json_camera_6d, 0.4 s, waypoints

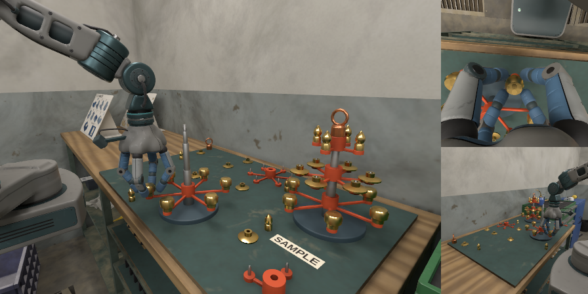R -184 99 607, 2 96 27, 2 -27 96, 36, tips 0 -27 157, 27 0 157, 0 28 157, -29 0 157. Base. Camera 339, -1 -96 -26
{"arm": {"position": [-0.184, 0.099, 0.607], "rotation": [-1.000, 0.011, 0.025, 0.021, -0.270, 0.963], "gripper": 0.036, "thumb": [0.000, -0.027, 0.157], "index": [0.027, 0.000, 0.157], "middle": [0.000, 0.028, 0.157], "ring": [-0.029, 0.000, 0.157]}, "base": [0.000, 0.000, 0.000]}

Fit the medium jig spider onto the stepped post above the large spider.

{"arm": {"position": [-0.185, 0.086, 0.605], "rotation": [-0.999, 0.009, 0.033, 0.030, -0.270, 0.962], "gripper": 0.047, "thumb": [0.000, -0.033, 0.157], "index": [0.034, 0.000, 0.157], "middle": [0.000, 0.033, 0.157], "ring": [-0.034, 0.000, 0.157]}, "base": [0.000, 0.000, 0.000]}
